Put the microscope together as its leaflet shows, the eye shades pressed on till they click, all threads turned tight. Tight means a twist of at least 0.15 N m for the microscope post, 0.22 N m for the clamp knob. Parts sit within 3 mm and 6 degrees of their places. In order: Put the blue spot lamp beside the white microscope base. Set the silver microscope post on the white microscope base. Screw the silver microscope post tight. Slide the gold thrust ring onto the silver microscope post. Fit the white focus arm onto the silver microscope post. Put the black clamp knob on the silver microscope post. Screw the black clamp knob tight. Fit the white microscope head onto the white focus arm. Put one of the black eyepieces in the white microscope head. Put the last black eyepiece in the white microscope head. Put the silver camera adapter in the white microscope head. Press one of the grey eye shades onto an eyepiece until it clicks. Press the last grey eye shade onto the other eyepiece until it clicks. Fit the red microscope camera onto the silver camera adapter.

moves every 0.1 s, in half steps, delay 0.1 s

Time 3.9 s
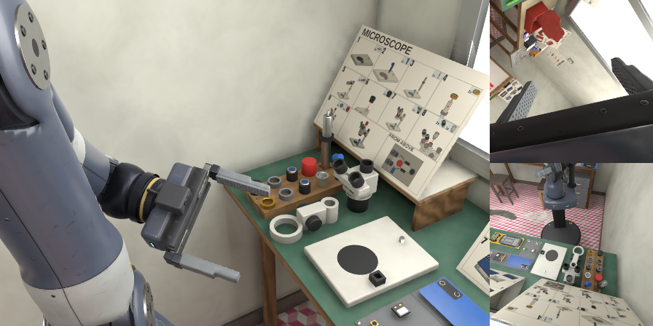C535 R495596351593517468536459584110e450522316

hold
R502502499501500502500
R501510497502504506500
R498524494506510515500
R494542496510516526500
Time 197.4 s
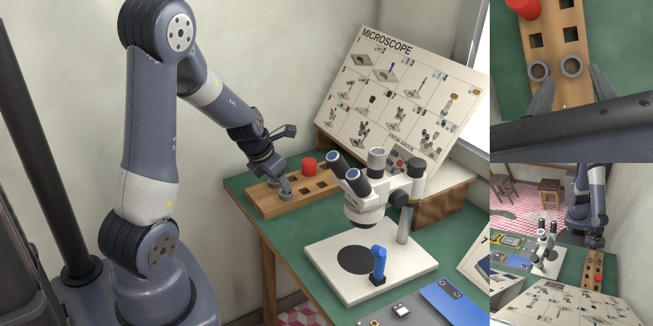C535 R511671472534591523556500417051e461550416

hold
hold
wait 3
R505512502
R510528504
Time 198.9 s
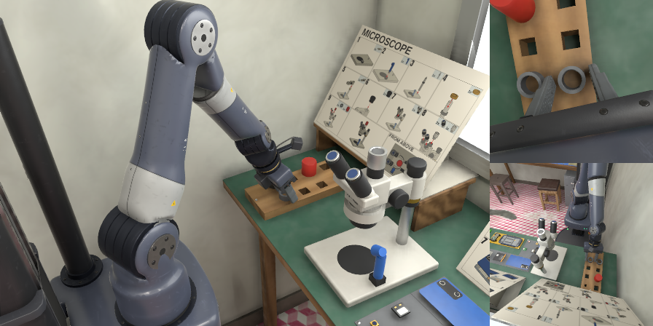C535 R515681474535591524557500418051e468555425

R501498497500500500460
R501498497500500500460
R499498498500500500460
R500500500500500500461
hold
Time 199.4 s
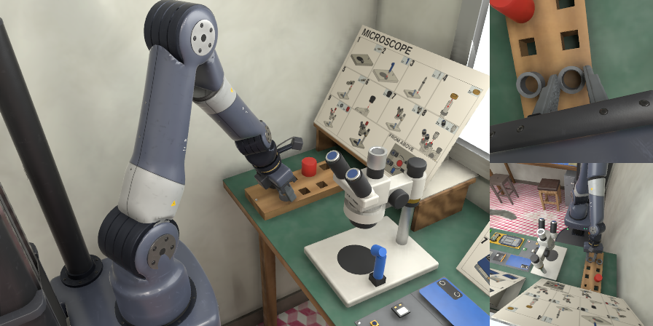C535 R515681474535591524557500418036e468555424

hold
R499490498
R499476496
R497458488
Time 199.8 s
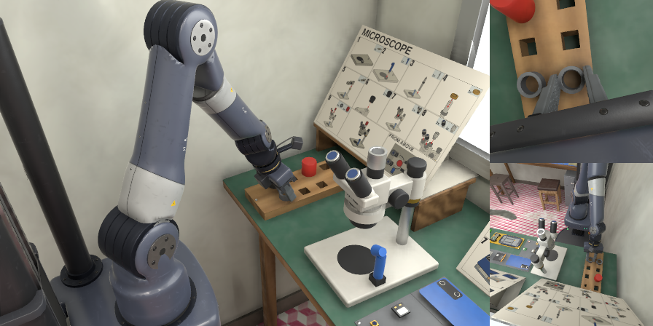C535 R515681474535591524557500418035e468555424

R494444474500502500500
R490432459504510499500
R488426444507518495500
R491424435510526494500
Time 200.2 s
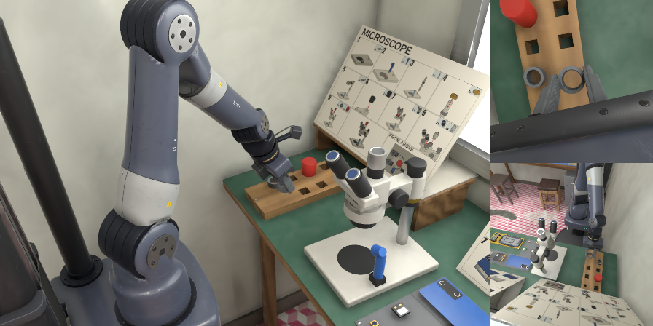C535 R513669469536590524555501416035e460549413

R495430433512532493500
R498438436512532493500
R500442440512534493500
R503446443512534493500
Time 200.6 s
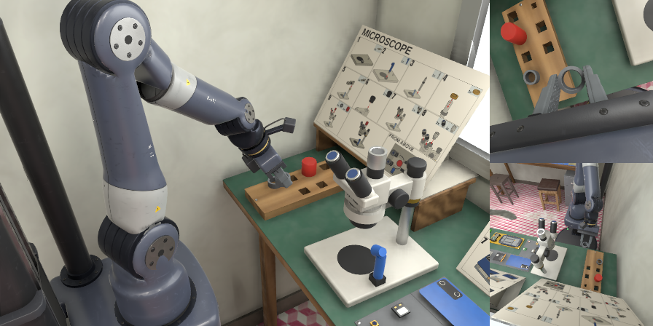C535 R512653455545586523535506407035e446545394

R504446445512534493500
R506448446512532493500
R509450447512532493500
R511452446512534493500
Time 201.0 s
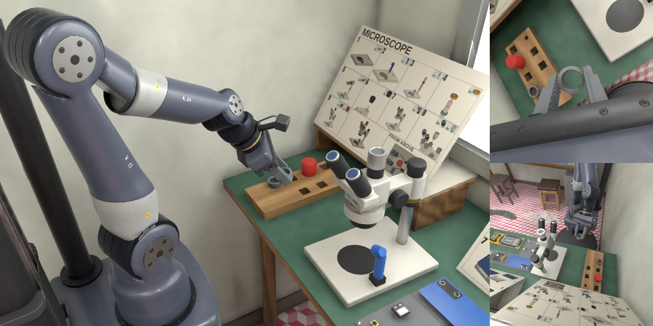C535 R512642443555582519512515402035e433545381

R511452448512534493500
R513452447512534493500
R515452446511532491500
R518450443511532491500
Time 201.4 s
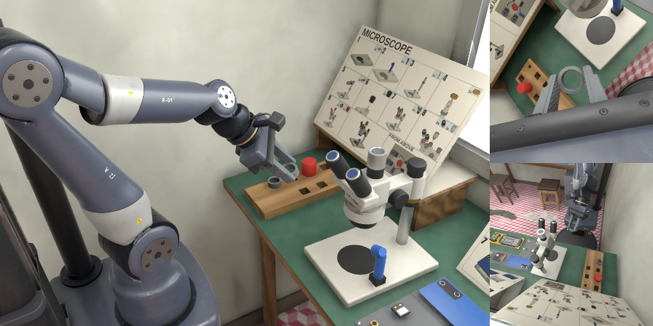C535 R515630430563577511485526405035e420549371

R522448442512534493500
R528448441512534493500
R533446437512534493500
R540444434512532493500
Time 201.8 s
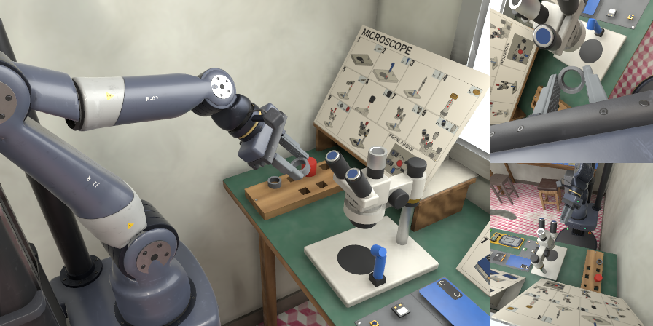C535 R519620419569573503466535412035e414551370

R551446434510530494500
R557458443507522495500
R558476457503512497500
R550496474501504497500
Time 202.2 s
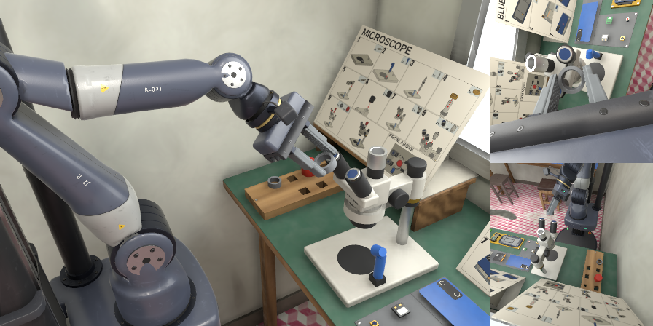C535 R529609405571570494451543424035e411551378

R535510490
R519512499
R509508501
hold
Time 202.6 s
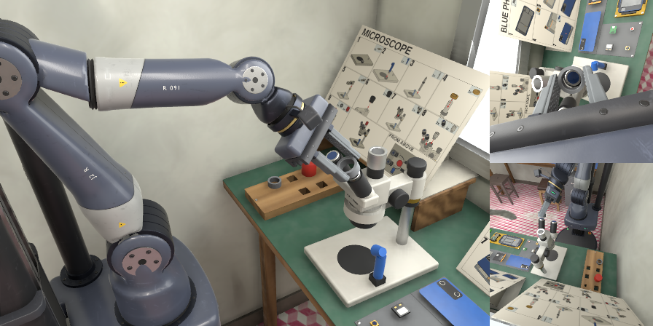C535 R537609402572569493450544426035e416548383

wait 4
R500500500
hold
hold
R500502500
R503504501
R505508502
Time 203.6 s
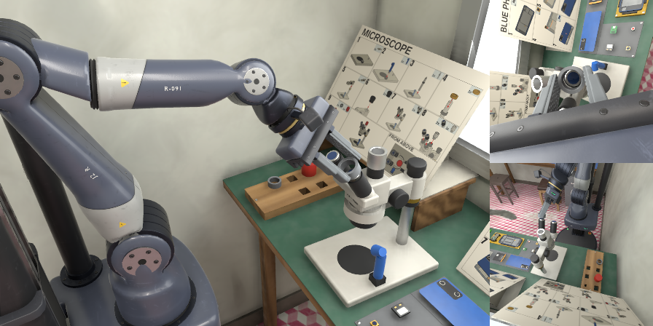C535 R537610402572569493450544426035e417548383

R505510502
R505510502
R504508500
R503506501
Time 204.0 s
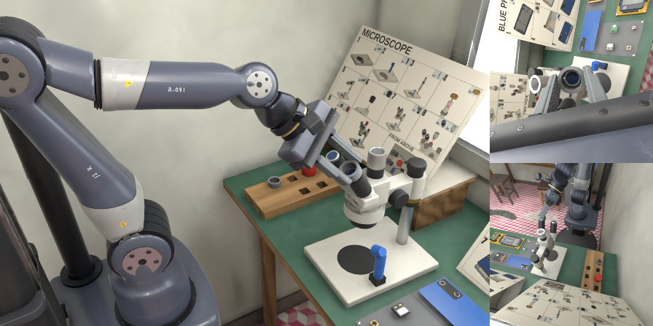C535 R538612402572569493450544426035e418548383

R504506500500502500500
R504506500
R505508502500500500500
R508512503
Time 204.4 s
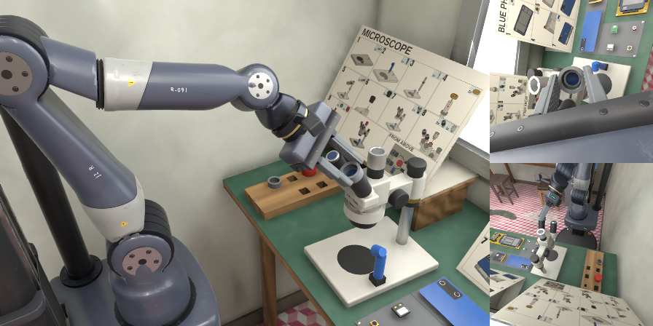C535 R539613402572569492450544426035e419547383

R508516503
R508516503
R503500501500500500500
hold
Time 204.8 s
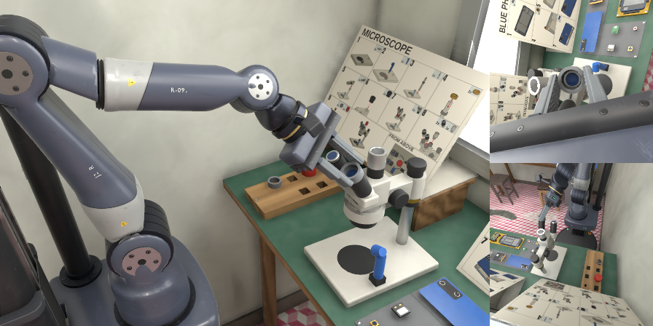C535 R539613402573568492450545426035e420547383

hold
hold
hold
R502502499500500500516
hold
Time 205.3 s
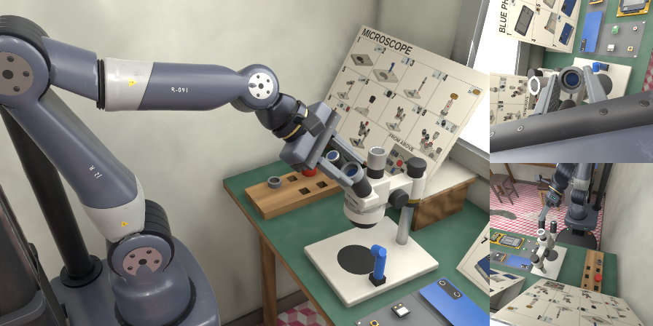C535 R539613403573568492450544426035e420547383

hold
hold
hold
R493494503
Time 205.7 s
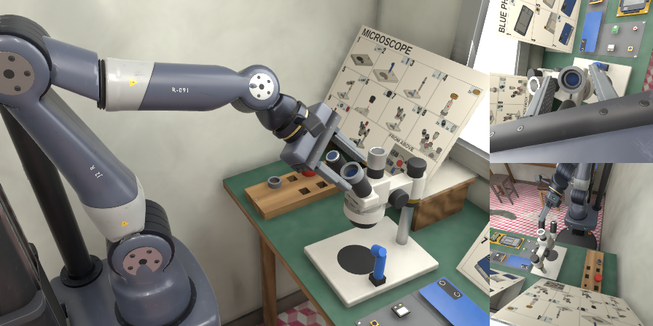C535 R539613403573568492450544426051e420547383

R482486509
R468484523500498500500
R460488540498496501500
R455500559494488502500
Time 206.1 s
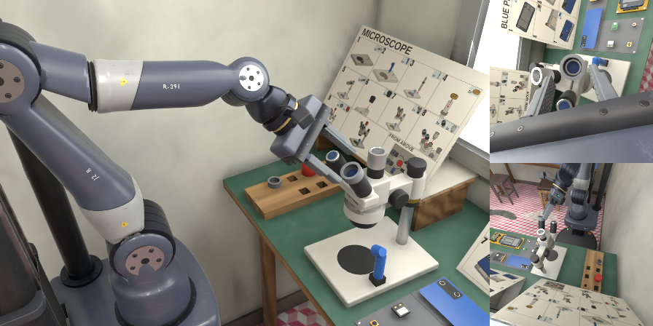C535 R533610408573568492451544425051e416549378

R453514575491476506500
R458524577490470506500
R464530572490468506500
R469534568488468507500
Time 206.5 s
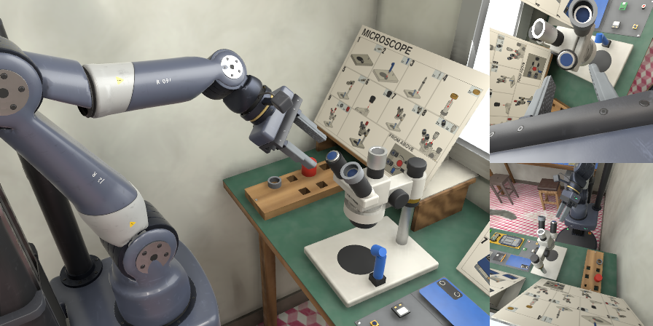C535 R524614422571570500463537415051e418549372

R472534565488468507500
R475536562490466506500
R477536556490466506500
R479536554488466507500
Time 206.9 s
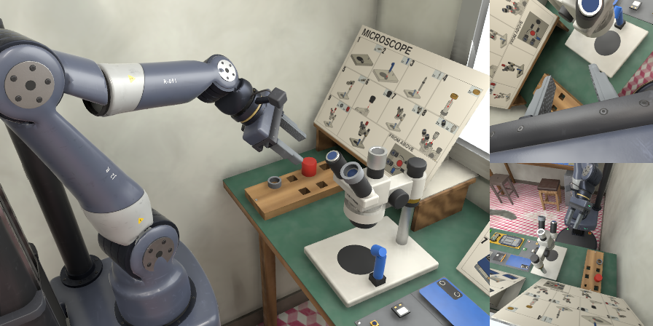C535 R518621436567574510484528405051e424548372

R478536552488468507500
R480538551490468506500
R482538551490468506500
R481538549488468507500
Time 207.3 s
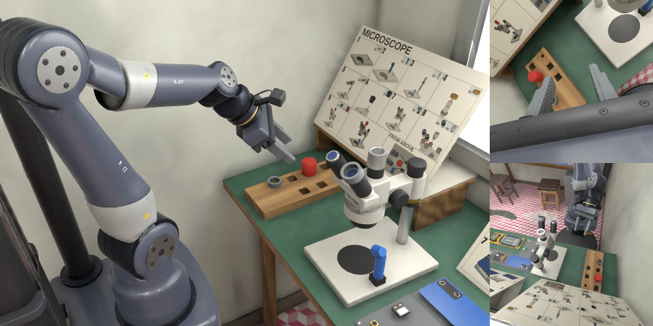C535 R514629448560578519507518402051e431546376

R481540549488466507500
R483542548490466506500
R483542548490468506500
R483546548488468507500
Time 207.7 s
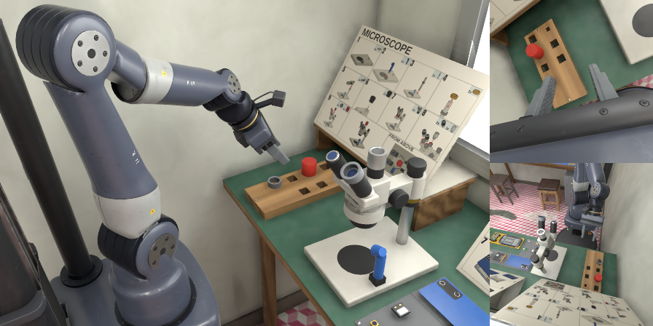C535 R510639459551583525530510405051e438545384

R483550550488468507500
R482554552490468506500
R482558552490468506500
R485564554490470506500
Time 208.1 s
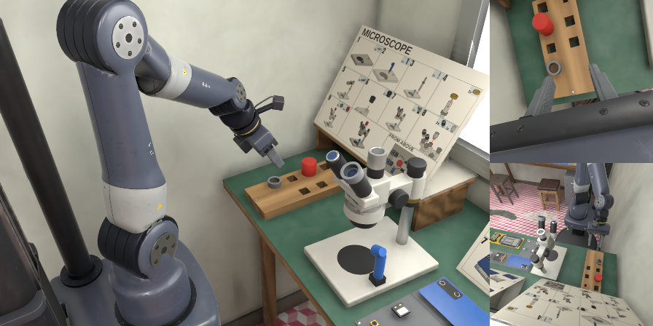C535 R506650470540587528552503415051e446545397

R487570555490472506500
R493566548493480503500
R497558536
R501542523
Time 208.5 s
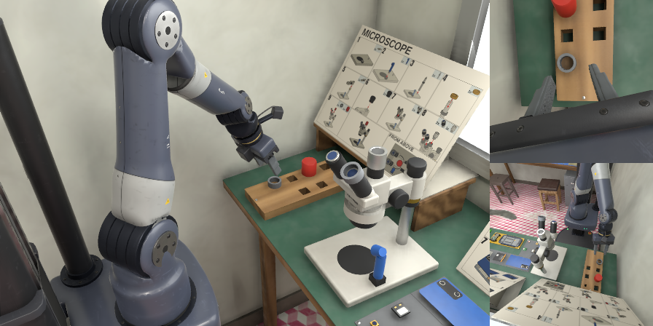C535 R504665482533590528566499425051e456549414

R503530514
R503516507
R503506501
hold
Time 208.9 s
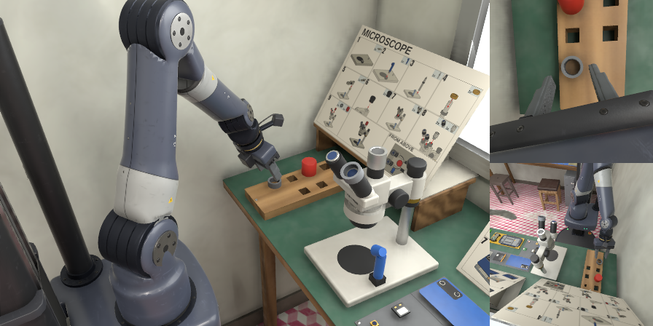C535 R504671485533590528566500425051e459552422

hold
R499498498
hold
hold
R501496497
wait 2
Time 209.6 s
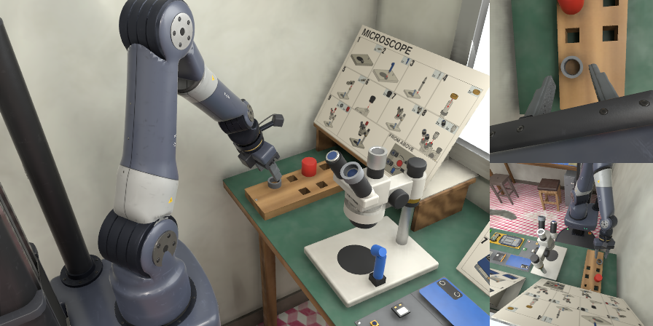C535 R504671485533590528566500425051e460552421

hold
R503514501501498502500
R509530505
R512538508
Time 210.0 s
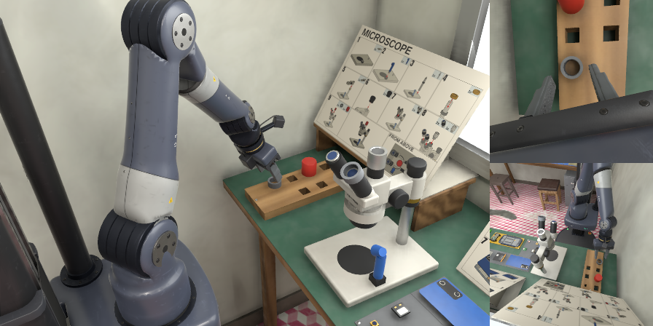C535 R505673485532590529566500425051e460552422

R513536510
R509530507
R507520506
R503508503
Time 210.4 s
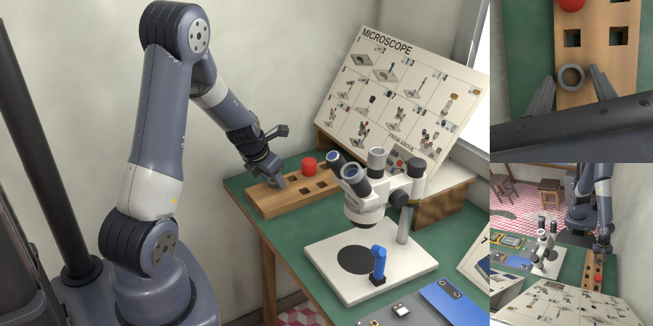C535 R507681487532590529566500425051e465556429

R502502499
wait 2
R499498498500500500460
R499498498500500500460
R499498498500500500460
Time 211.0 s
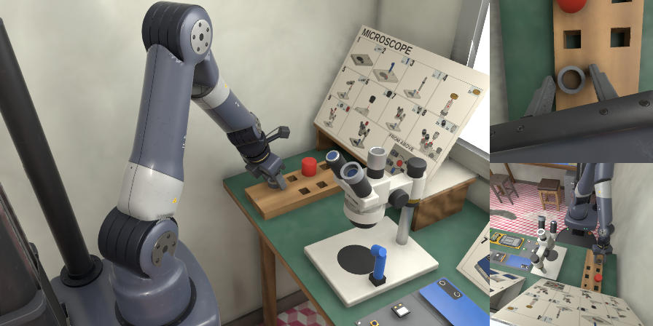C535 R508681488532590529566500425050e466557430

R499498498500500500460
hold
hold
R499498498
R501484497
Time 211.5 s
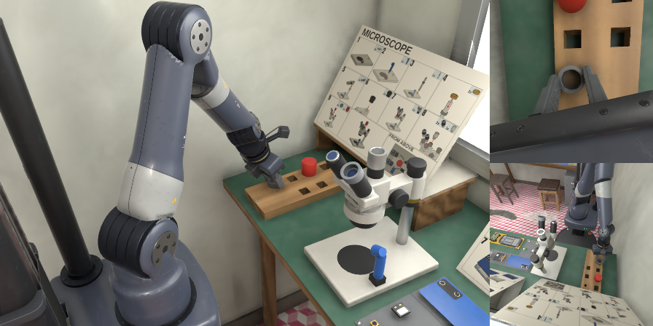C535 R508681488532590529566500425035e466557430

R502466495
R503450486
R505438474502504499500
R509426458506514498500
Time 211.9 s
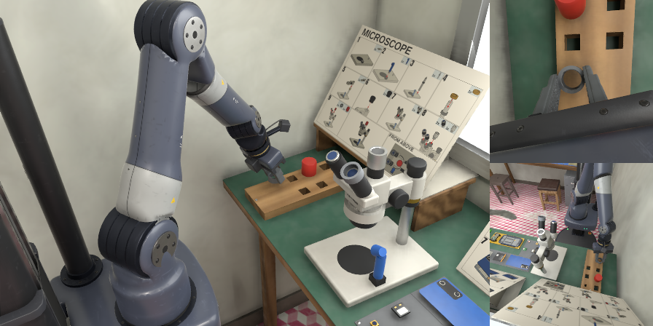C535 R508675486532590529566500425035e463554425

R515420446509524494500
R515424442512530493500
R514432445512532493500
R515438446512534493500
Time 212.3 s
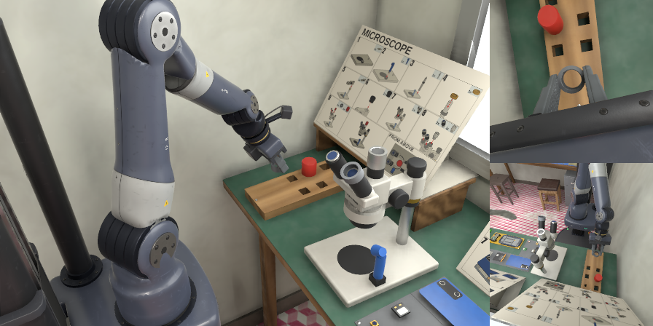C535 R510658476539587529554504416035e454547409

R516444448512534493500
R514446449512532493500
R515448451512532493500
R515452451512534493500
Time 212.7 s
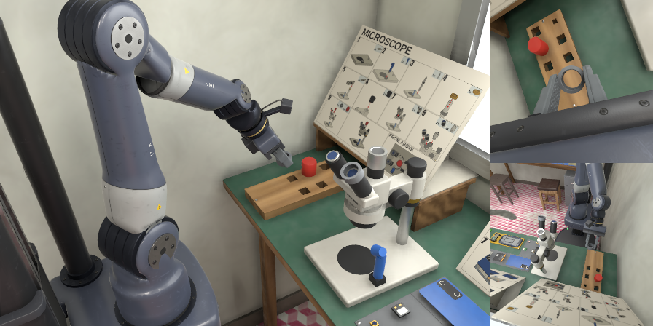C535 R513646465550582526532510406035e446545395

R515454451511532491500
R515452451511532491500
R512452450512532493500
R513454447512534493500
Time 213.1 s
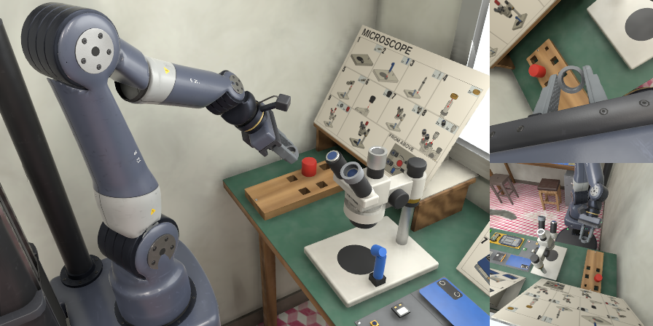C535 R516635454561577520509518402035e438545385

R515454446512534493500
R517452446512532493500
R516452444512532493500
R518450439512534493500
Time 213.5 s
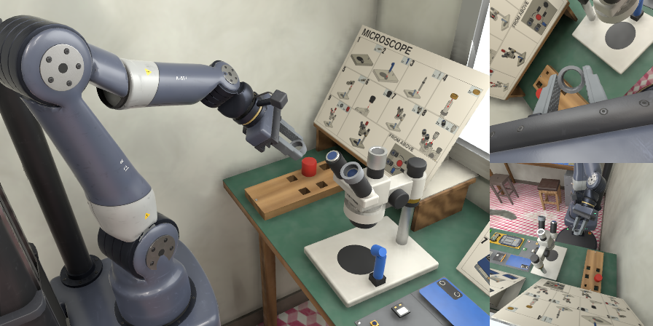C535 R520625443568572511486528405035e431546377

R521446433512532493500
R523446428510530494500
R526448425509528494500
R531462432505518496500
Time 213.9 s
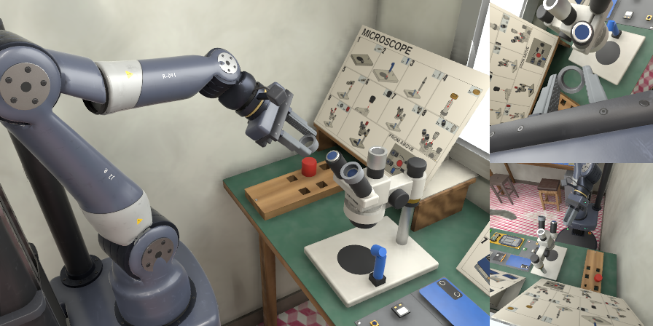C535 R524613428573568501466538414035e422548372

R532480446503508497500
R527500470
R520514490
R512514497
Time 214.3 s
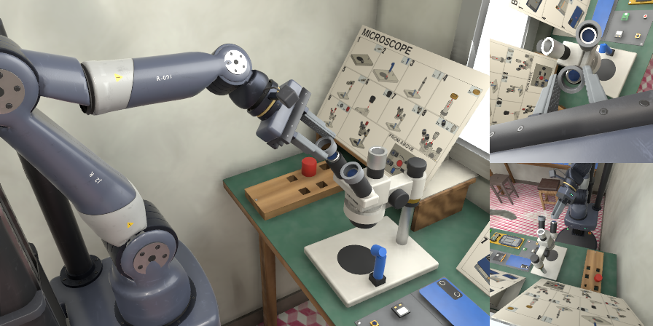C535 R530608417574567497459541419035e417549374

hold
R500500500
hold
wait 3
R503502501
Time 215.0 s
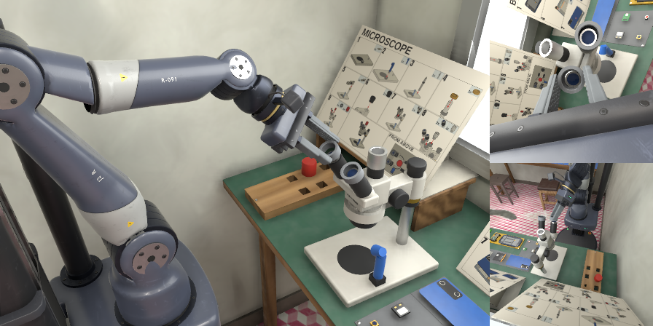C535 R531610416575567497460541418035e418549376

hold
R500500500
hold
hold
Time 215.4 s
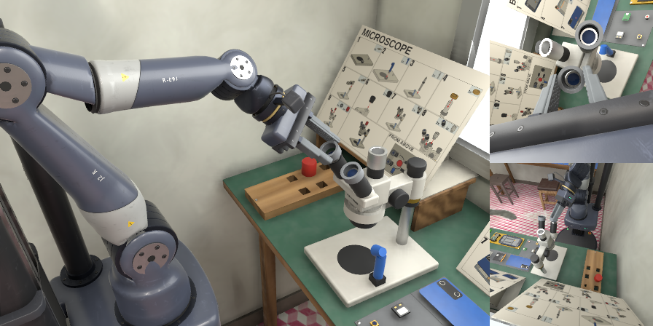C535 R531610417574567497459541418035e418549376

R502502499
R503504501499502498500
R503506501
R503508501
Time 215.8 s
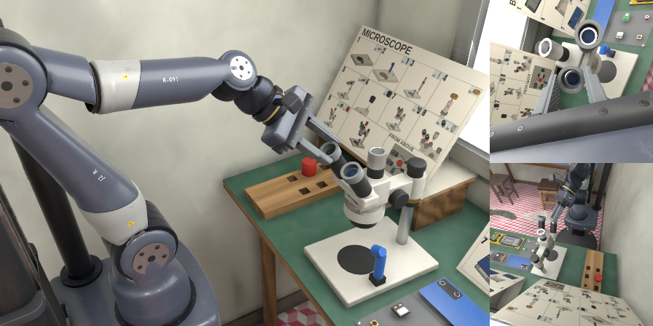C535 R532611417575566496459541419035e419549376

R505508502
R505506502
R503506501
R503506501
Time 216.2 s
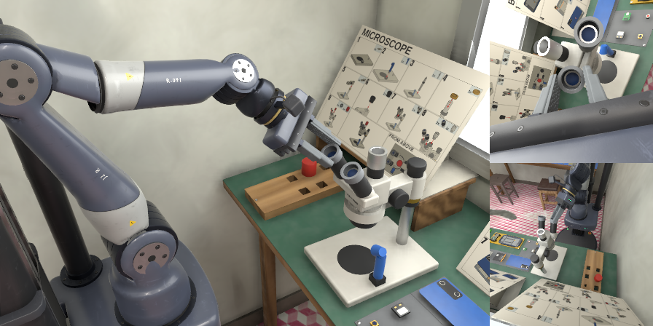C535 R532612417575566496459541419035e420548376

R504506500
R507510501
R507512501
R510514503
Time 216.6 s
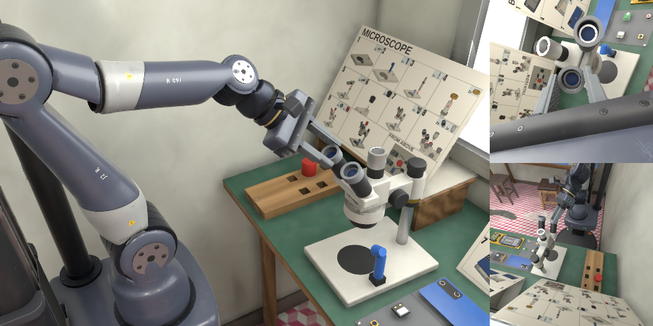C535 R532613417575566496459541419035e421548377

R510516503499500503500
R503500501500500500500
hold
hold
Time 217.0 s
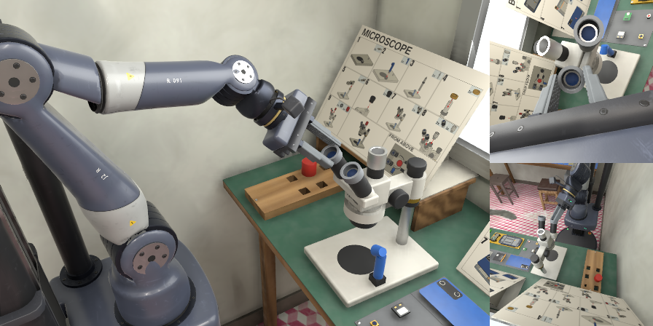C535 R533613418576565495459541419035e421548377

hold
hold
R502502499500500500521
hold
hold
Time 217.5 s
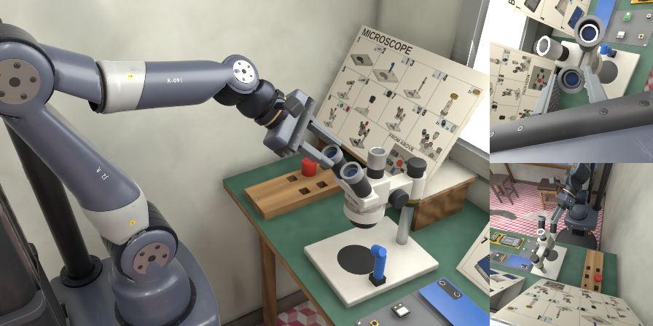C535 R533613418575566495459541419040e421548377

hold
hold
hold
R500498500
R488488503
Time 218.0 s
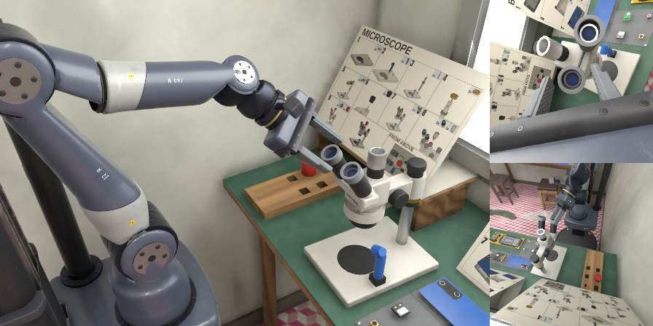C535 R533613418575566495459541419056e421548377

R476480510
R469478530500496500500
R471482552496490501500
R485504575493482503500
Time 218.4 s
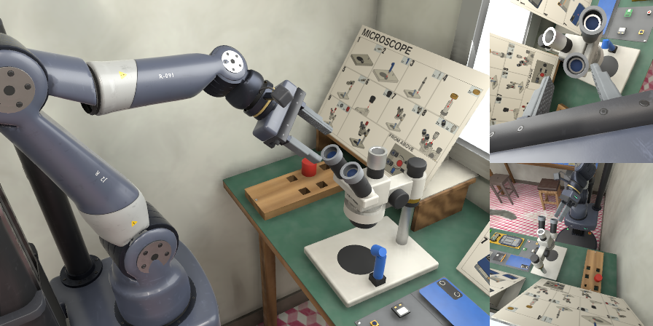C535 R527609422576565497461541418056e419549373

R498526591489472504500
R506538590487468505500
R509542581487466505500
R509542572488464507500
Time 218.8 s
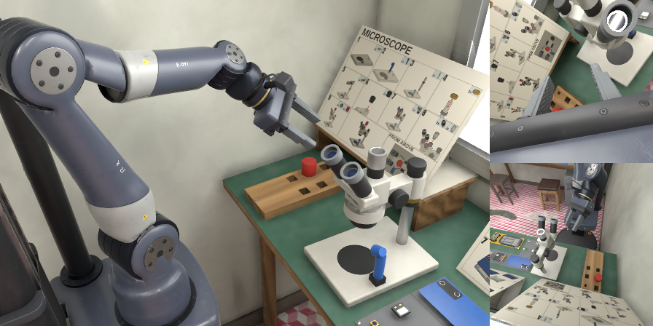C535 R527615441573568506478532408056e430546377

R508542568488464507500
R506544564487466505500
R505546561487466505500
R503544557487464505500
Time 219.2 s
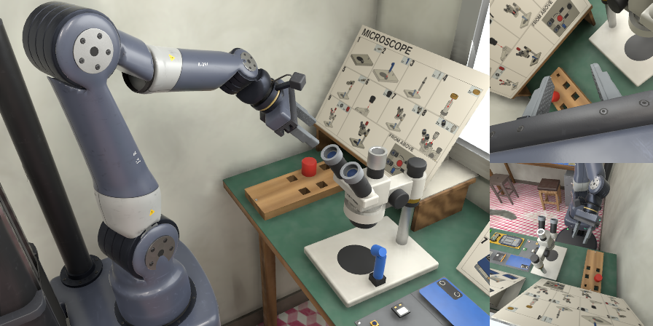C535 R528624456567572517502521402056e439544387

R503544555487464505500
R502548553487466505500
R502550553489466504500
R498552555487466505500
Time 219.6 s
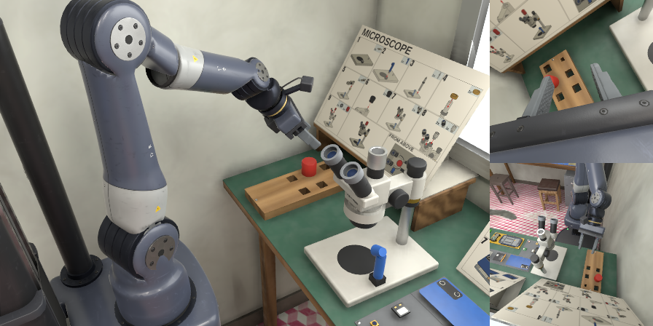C535 R529635469559577526527512404056e447545397

R496554553487466505500
R495558556488466507500
R495564558488466507500
R493574559487468505500
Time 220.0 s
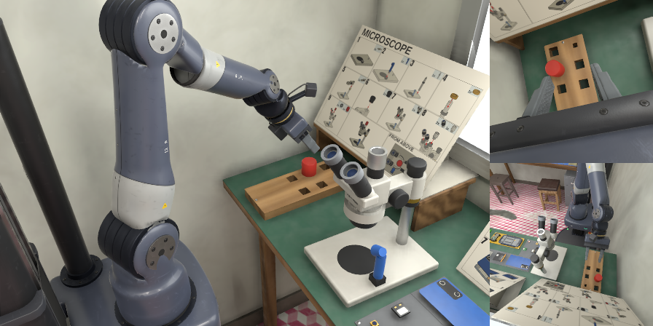C535 R528648481547582531550504414056e457547408

R493576557491470504500
R496570549494480502500
R500560537496490501500
R503544523
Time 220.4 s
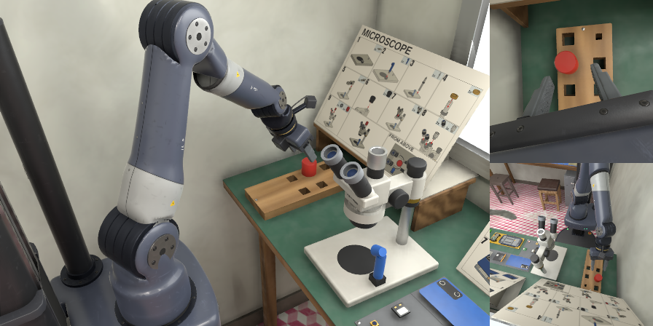C535 R527664493540586533565500424056e467554423

R505528513
R504514505
hold
hold
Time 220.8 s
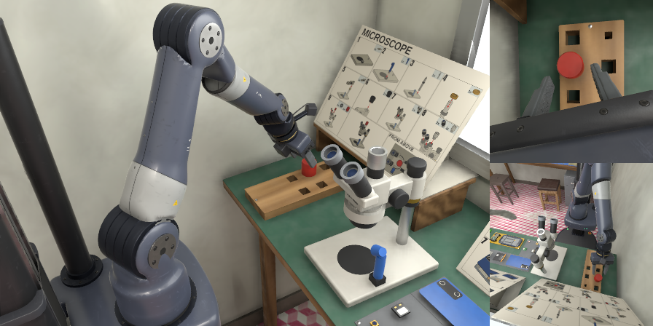C535 R528670496539586533565500424056e470558429

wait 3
R499498496
hold
hold
R499498498
hold
R499500498
R503512503
